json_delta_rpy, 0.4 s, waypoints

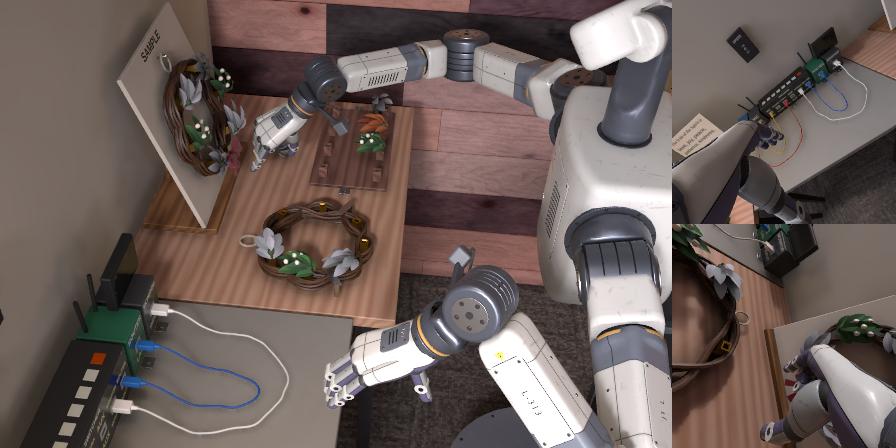R 658 -309 103, 21 -28 -94, 76 65 -2, 54, tips 15 -1 124, 15 93 127, 7 43 74, -10 40 66, -21 39 59. L 381 402 284, 0 0 -100, -100 0 0, 96, tips 15 12 123, 21 -106 124, 4 -106 125, -13 -107 122, -28 -104 102. Base. Camera 371 1054 1141, 8 -75 -66, -99 -12 1

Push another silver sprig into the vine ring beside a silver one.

{"right": {"position": {"x": 15.4, "y": -115.8, "z": -6.6}, "rotation": {"roll": -2.7, "pitch": -0.5, "yaw": 9.8}, "grip": 0.44, "thumb": {"thumb_x": 0.0, "thumb_y": 15.1, "thumb_z": 0.8}, "index": {"index_x": -0.5, "index_y": -6.7, "index_z": 0.9}, "middle": {"middle_x": -0.5, "middle_y": 0.0, "middle_z": -2.0}, "ring": {"ring_x": 0.0, "ring_y": 0.0, "ring_z": -2.0}, "little": {"little_x": 0.0, "little_y": 0.0, "little_z": -1.0}}, "left": {"position": {"x": 0.1, "y": 0.0, "z": -0.2}, "rotation": {"roll": 0.1, "pitch": 0.0, "yaw": 0.0}}, "base": {"forward": 0.0, "left": -0.1, "turn_left": 0.0}}
